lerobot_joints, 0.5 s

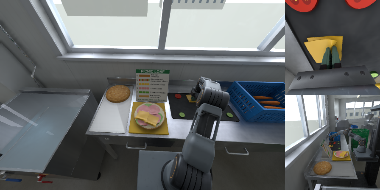R joints 26 55 62 1 61 57, 598 -256 21, 2 0 -100, -99 -12 -2, 5. Torso joints 519. Base. Camera 20 170 648, 70 3 -72, 4 -100 0
{"j1.pos": 25.6, "j2.pos": 55.1, "j3.pos": 62.5, "j4.pos": 0.5, "j5.pos": 61.2, "j6.pos": 57.1, "grip.pos": 5, "t1.pos": 518.5, "forward.pos": 0.0, "left.pos": 0.0, "turn_left.pos": 0.0}

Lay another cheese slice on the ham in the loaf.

{"j1.pos": 21.1, "j2.pos": 40.9, "j3.pos": 74.5, "j4.pos": 0.4, "j5.pos": 63.4, "j6.pos": 65.8, "grip.pos": 6, "t1.pos": 518.5, "forward.pos": 0.1, "left.pos": 0.0, "turn_left.pos": 0.0}
